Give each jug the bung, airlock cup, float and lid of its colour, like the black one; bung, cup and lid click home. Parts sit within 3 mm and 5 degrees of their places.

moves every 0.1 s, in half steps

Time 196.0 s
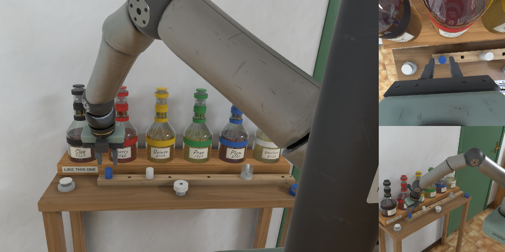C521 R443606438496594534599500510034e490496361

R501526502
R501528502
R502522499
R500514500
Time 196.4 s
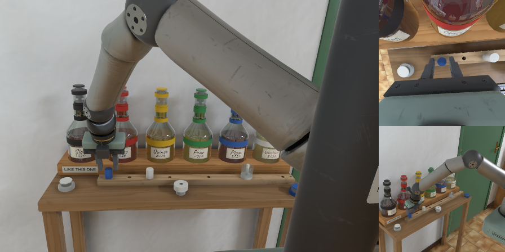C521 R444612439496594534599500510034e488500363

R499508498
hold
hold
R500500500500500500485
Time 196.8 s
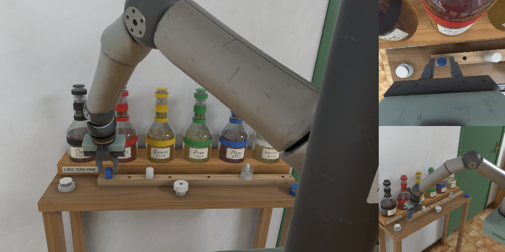C521 R444613439496594534599500510034e488500363

hold
hold
hold
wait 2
R500476500
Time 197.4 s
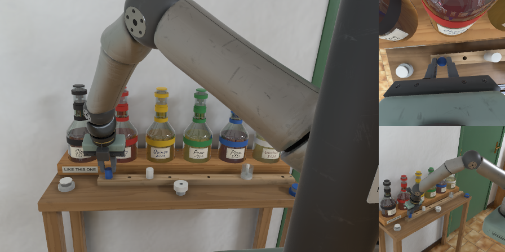C521 R444613439496594534599500510022e488500363

R504452501
R528430505
R556422510
R574420513e552434486
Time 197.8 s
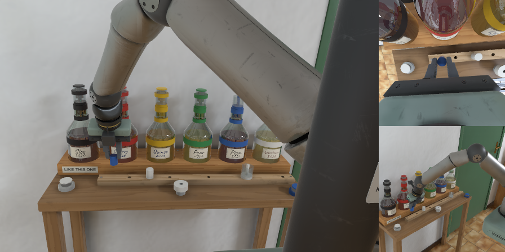C521 R450599440496594534599500510022e495490361

R581428515e555438487
R585434516e561442494
R588436520
R589438521
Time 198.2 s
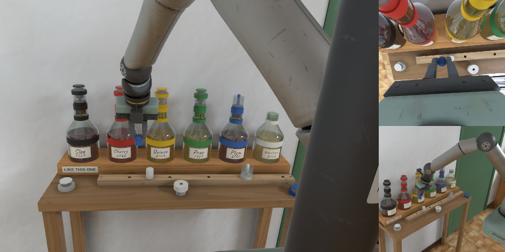C521 R469583443496594534599500510022e508476359

R589440523
R589444523
R590446525
R591446529
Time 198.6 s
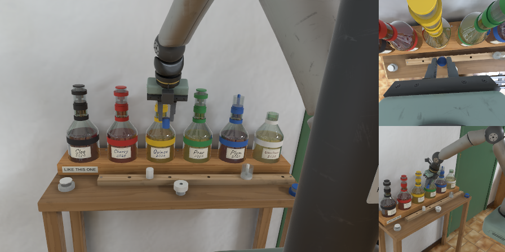C521 R489570449496594534599500510022e522468358

R593448531
R594450533
R592452533
R590452535
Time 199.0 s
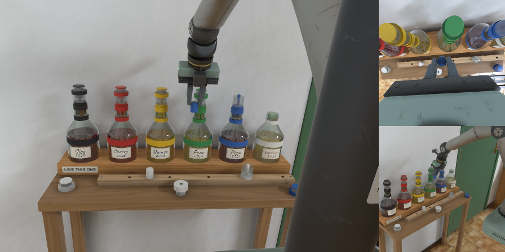C521 R509559456496594534599500510022e534463358

R593454539
R592460541
R591464546
R591468552
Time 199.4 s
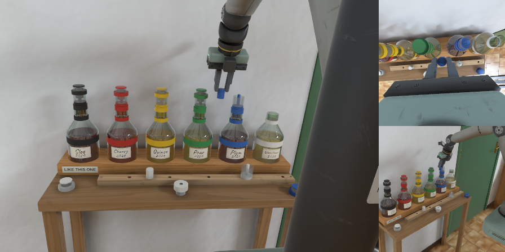C521 R530550465496594533599500510022e542463361

R585474554
R563488547
R535500536
R512504520
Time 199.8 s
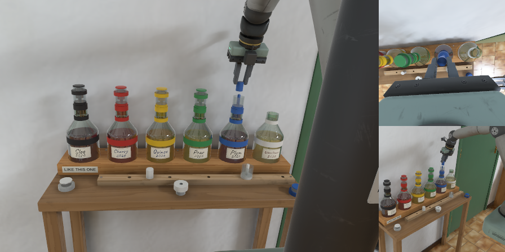C521 R544547475496594533599500510022e546466369

R504502505
hold
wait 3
R498500501
hold
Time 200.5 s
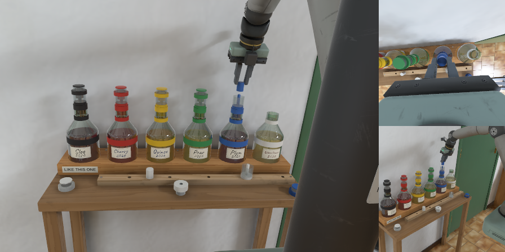C521 R544547476496594534599500510022e546466369

hold
hold
R500508500
R500518500
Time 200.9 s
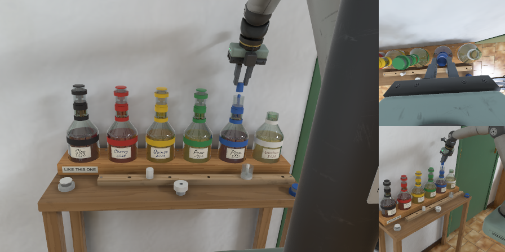C521 R544548476496594534599500510022e546466370

R500522500
R500522500
R500526500
R500530500
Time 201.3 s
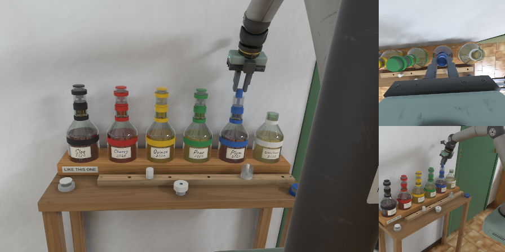C521 R544554476496594534599500510022e546467371

R500524500
R500514500
R500506500
hold
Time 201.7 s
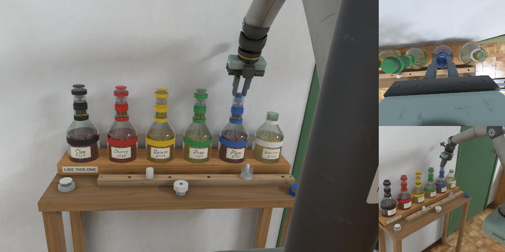C521 R544557476496594534599500510022e546468372

hold
R500500500500500500513
hold
hold
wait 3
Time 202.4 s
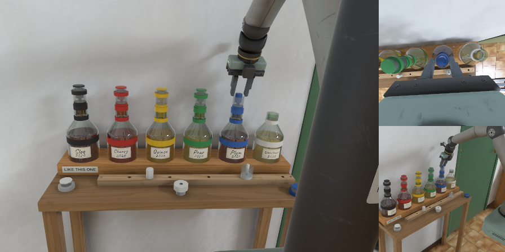C521 R544557476496594534599500510035e546468372

R501498496
R502488479
R507480459
R526492437
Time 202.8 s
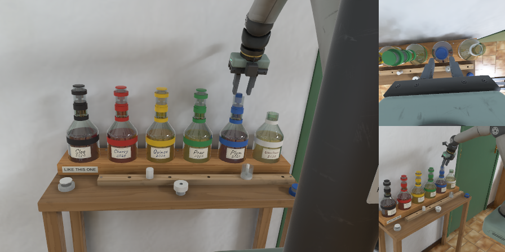C521 R545554470496594534599500510035e547465368

R546512425500500500511
R559534426
R563550435
R566562445
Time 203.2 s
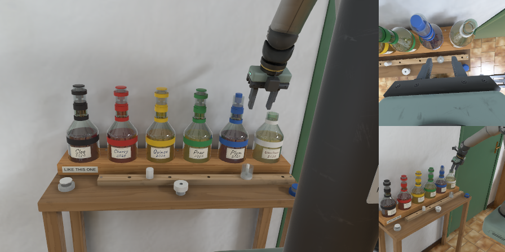C521 R559563454496594534599500510046e553460358

R565568449
R563572456
R564576460
R561580465
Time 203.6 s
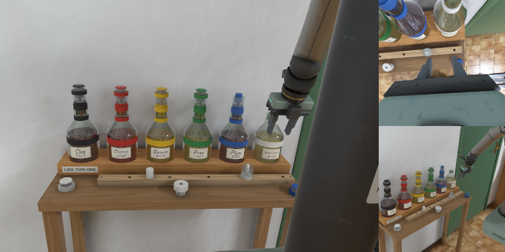C521 R573579445496594534599500510046e560460360

R559582467
R557584472
R556588477
R551592482
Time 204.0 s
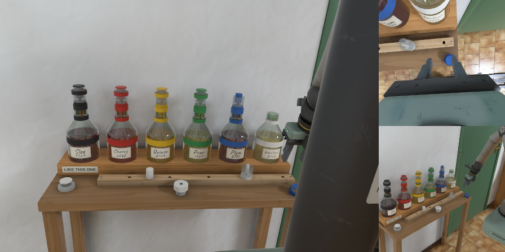C521 R585598439496594534599500510046e573466369

R544590486
R528570490
R515546496
R506522498
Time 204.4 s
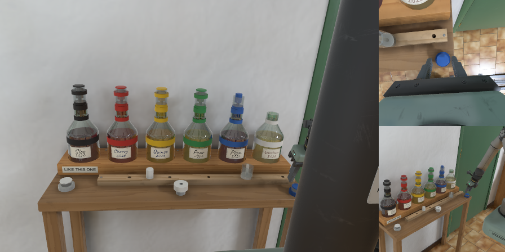C521 R591612437496594534599500510046e589476376

hold
R498500501
hold
hold
hold
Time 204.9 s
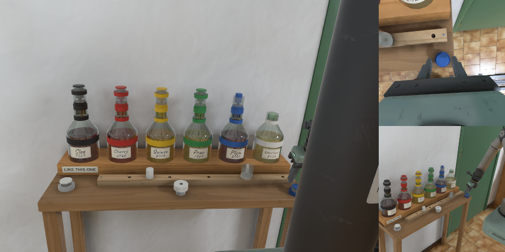C521 R591612437496594534599500510046e590476377

R500516500
R502530499
R502532499
R500526500
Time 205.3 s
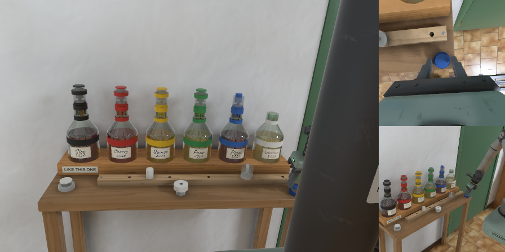C521 R591617437496594534599500510046e594480379

R498516501
R502508499
R502502499
hold
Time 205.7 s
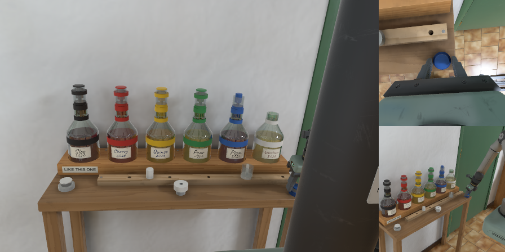C521 R591620437496594534599500510046e596482380

R500500500500500500482
hold
hold
hold
hold
R500500500500500500493
R500500500500500500504
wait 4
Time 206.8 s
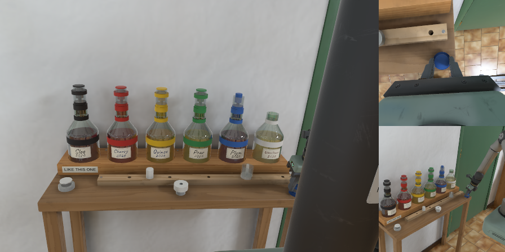C521 R591620437496594534599500510034e596482380

R500476500
R496450501
R486426504
R473410507
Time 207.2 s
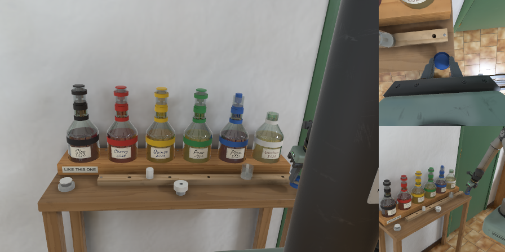C521 R590610438496594534599500510034e588475376

R461404511e393442459
R456406514e395452458
R452408521
R451410524
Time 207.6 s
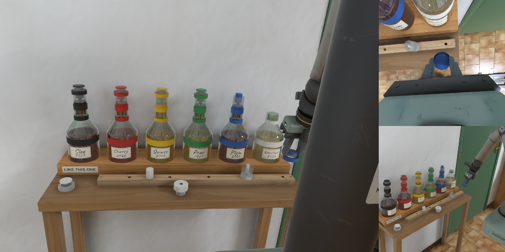C521 R580589441496594534599500510034e566463366

R449414526
R448416529
R445418534
R442422539
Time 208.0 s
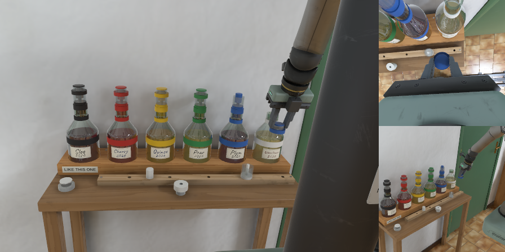C521 R569570447496594534599500510034e556459357

R442426545
R443428549
R441434556
R440442562
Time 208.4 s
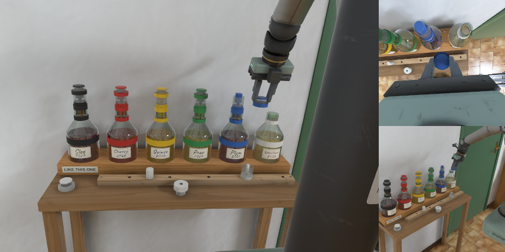C521 R556553458496594534599500510034e551459357

R443460572
R449476578
R464496566
R481508545
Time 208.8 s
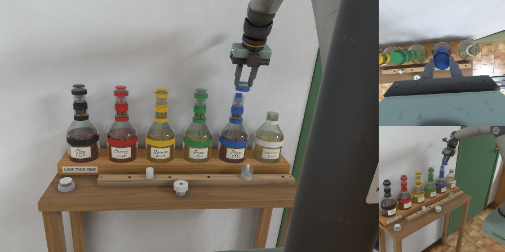C521 R545548473497594533599500510034e546465367

R495508520
R500504506
hold
hold
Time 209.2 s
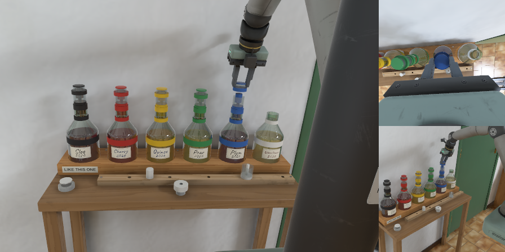C521 R544549476496594534599500510034e546467370

R500514500
R500524500
R502524499
R502516499
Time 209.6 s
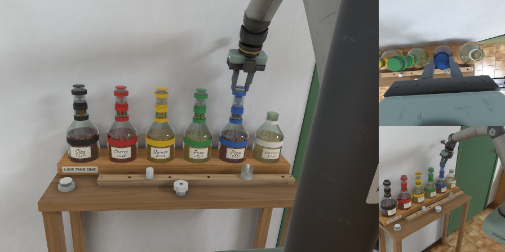C521 R544553476496594534599500510034e545467371

R500510500
R500510500
R500516500
R500524500
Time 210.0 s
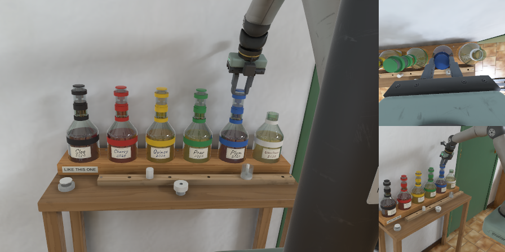C521 R544555476496594534599500510034e545468372

R500526500
R500534500
R500534500
R500530500
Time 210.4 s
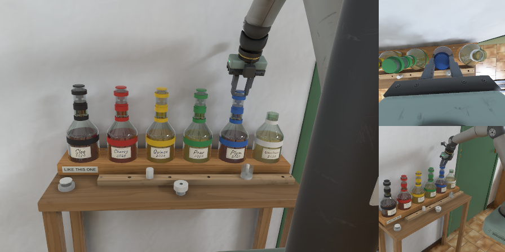C521 R544556476496593536599500510034e545467371

R500516500
R500500500
R500498500
R500496500
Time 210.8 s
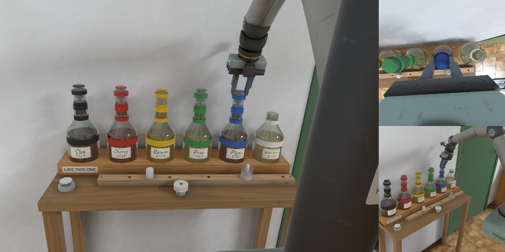C521 R544556476496594534599500510034e545468372

hold
hold
R500496500500500500513
hold
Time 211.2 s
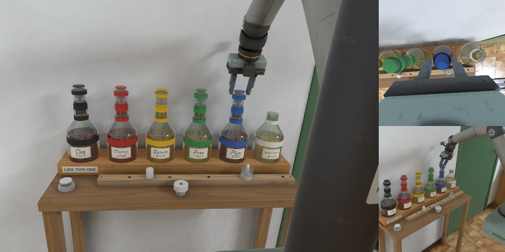C521 R544555476496594534599500510047e545468372

hold
hold
R501496489
R504484470
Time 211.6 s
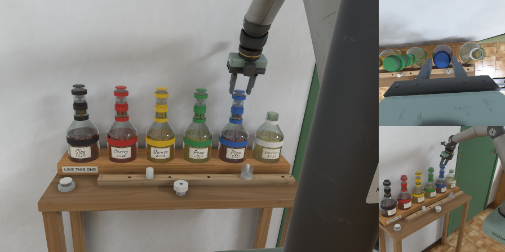C521 R544554474496594534599500510047e546467371

R494488446
R476510426500504500500
R457534418500508500507
R448552425500510500500
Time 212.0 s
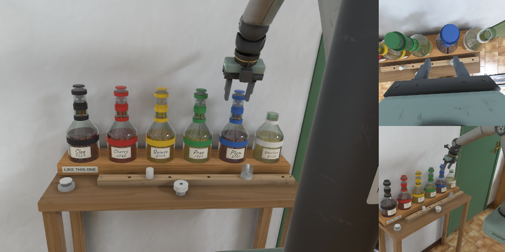C521 R538558458498594534600500506054e545461359

R445562434498514499500
R443568441498516499500
R441570443500516500500
R442572447500516500500e443514495
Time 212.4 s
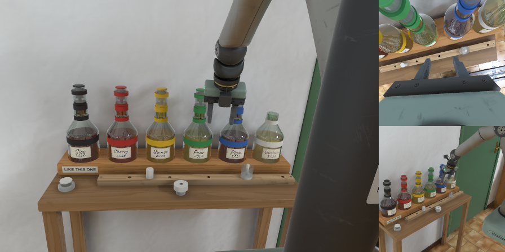C521 R525573445502594534600500494054e537461355

R441574452498518501500e432520502
R438576457500518500500
R440578460500516500500
R440580462500514500500
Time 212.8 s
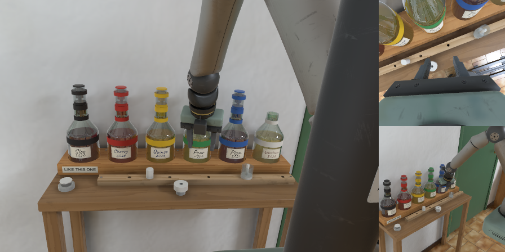C521 R512590436507594533598500481054e521467356

R442584468500514500500
R443586472500512500500
R455578481500508500500
R474558488501506502500
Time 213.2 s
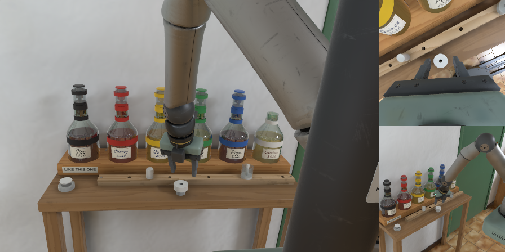C521 R501608430510594533596499473054e505478358

R488534495
R496512499
hold
R500500500
hold
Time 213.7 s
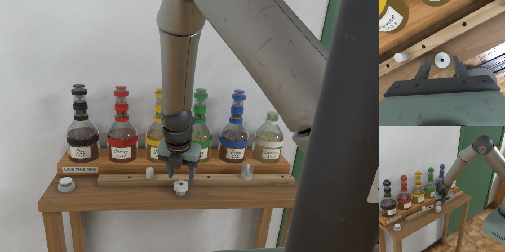C521 R500611430509594533596500472054e502481360

R500508500
R500522500
R500530500
R500528500
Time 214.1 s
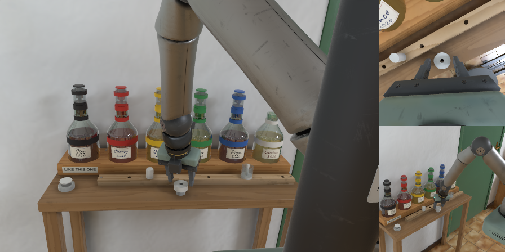C521 R500615430509594533596500473054e501484362

R500518500
R500510500
R500504500
R500502500
